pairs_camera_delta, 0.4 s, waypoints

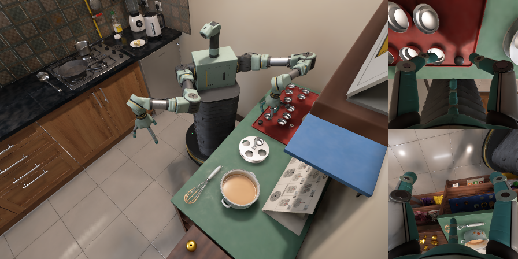R -263 22 1145, 6 63 77, 98 -18 6, 142, tips 0 -82 147, 71 41 147, -71 41 147. L 485 -104 1281, 6 64 77, -17 76 -62, 70, tips 0 43 146, 37 -21 146, -37 -21 146. Base. Camera 1069, -6 -63 -77

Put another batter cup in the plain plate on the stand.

R: position x=+0 y=+0 z=+0 | L: position x=+26 y=-22 z=+53 rotation rx=+0.2 ry=+0.7 rz=+1.0 grip=+1 thumb thumb_x=+0 thumb_y=+0 thumb_z=+0 index index_x=+0 index_y=+0 index_z=+0 middle middle_x=+0 middle_y=+0 middle_z=+0 | base forward=+0 left=+0 turn_left=+0.0
